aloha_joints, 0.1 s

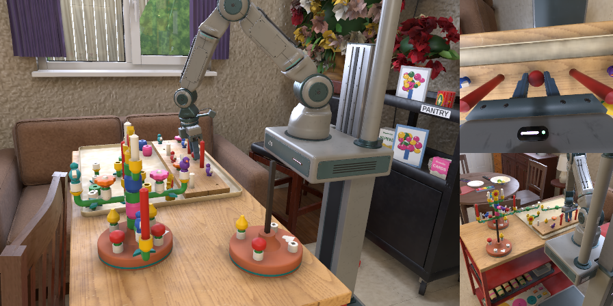R joints 15 42 -12 118 7 30 -34, 422 -187 47, -17 -1 -99, -6 100 0, 30. Torso joints 589. Base. Camera 741 1062 493, -33 -89 -32, -94 33 4
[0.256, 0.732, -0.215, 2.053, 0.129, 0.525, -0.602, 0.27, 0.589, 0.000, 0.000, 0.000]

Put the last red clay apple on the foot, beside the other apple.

[0.243, 0.668, -0.231, 2.063, 0.114, 0.579, -0.594, 0.18, 0.589, 0.000, 0.000, 0.000]
